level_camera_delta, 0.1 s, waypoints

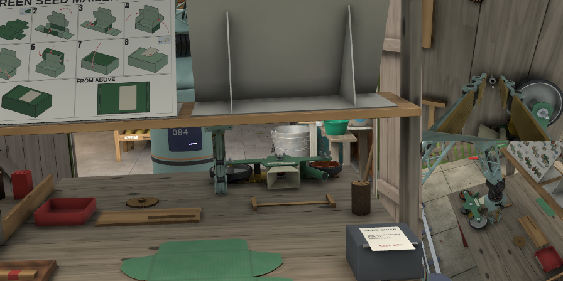R 1 487 1719, 0 100 0, -3 0 100, 33. Camera 1363, -1 21 98, 100 5 0

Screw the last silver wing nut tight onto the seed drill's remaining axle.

R500499500500500500467
